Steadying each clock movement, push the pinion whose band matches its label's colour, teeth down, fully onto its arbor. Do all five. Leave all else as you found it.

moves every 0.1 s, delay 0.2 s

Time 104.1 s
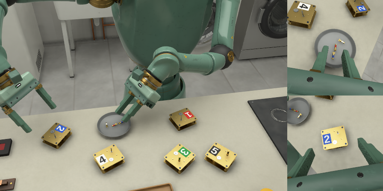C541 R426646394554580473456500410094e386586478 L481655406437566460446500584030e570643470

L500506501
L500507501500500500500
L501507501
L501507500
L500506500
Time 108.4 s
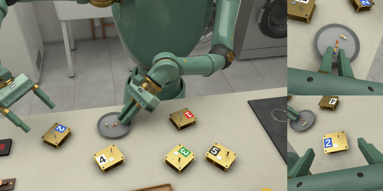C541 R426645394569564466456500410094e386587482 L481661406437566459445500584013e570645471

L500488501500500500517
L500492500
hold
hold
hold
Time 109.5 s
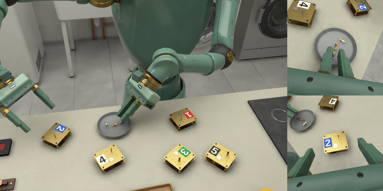C541 R426645394569564466456500410094e386587482 L481658406437566459446500584013e570644471

L500506501
L501504501
L501503500
L500501500
hold
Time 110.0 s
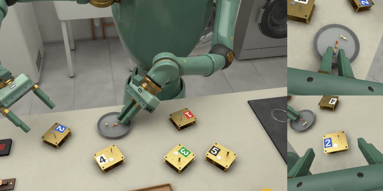C541 R426645394569564466456500410094e386587482 L481661406436566460446500584013e570645471

hold
L500495500
L500490501
L500487501
L500488500500500500517
L500492500
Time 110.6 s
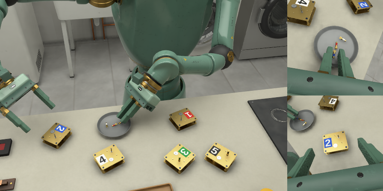C541 R426645394569564466456500410094e386587482 L481657406436566460446500584013e570644470

hold
hold
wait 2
R497487502 L504493503
R494479504 L507488505500501500500
R499495502 L502496502500502500500
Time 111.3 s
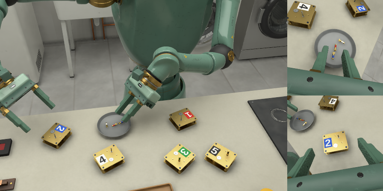C541 R426645394569564466456500410094e385587482 L481655406437566460446500584030e570643470

R506515498 L495508497500503500500
R505516497 L494509496
hold
R500499501500500500500
hold
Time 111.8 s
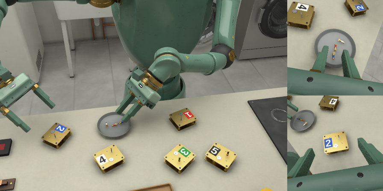C541 R426645394569564466456500410094e386587481 L481655405435566462449500586030e570642469

L501501500500500500483
L500503501500498500500
L500505501500497500500
R500499501 L500506501500498500500
L501508500500498500500
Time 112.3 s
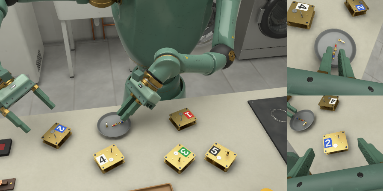C541 R426645394569564466456500410094e386587481 L481656406436566460447500585013e570643470

L501508500
L500506501
L500504501
L500502500
L500501500
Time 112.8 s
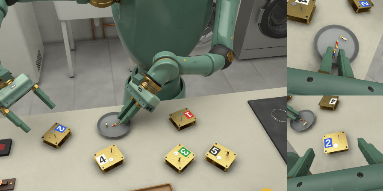C541 R426645394569564466456500410094e386587481 L481660406437566459445500584013e570645471

hold
hold
L500495500
L500490500
L500486501
L500487501500500500517
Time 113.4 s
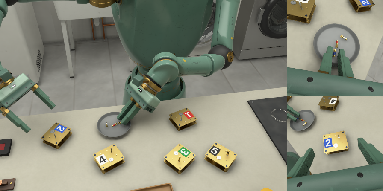C541 R426645394569564466456500410094e386587481 L481659406437566459445500584013e570644471

hold
L500498500
hold
hold
L500499501
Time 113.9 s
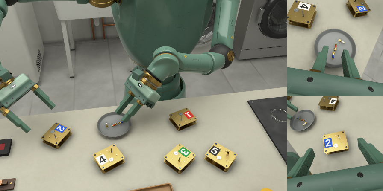C541 R426645394569564466456500410094e386587481 L481655406437566459445500584030e570643470

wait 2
L500503500499500500483
L500506500
L501507501500501500500
L501507501
L500507500
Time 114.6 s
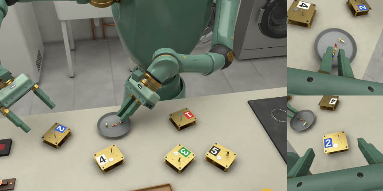C541 R426645394569564466456500410094e386587481 L481658406437566459446500584013e570644471

L500506500
L500505501
L500503501
hold
hold
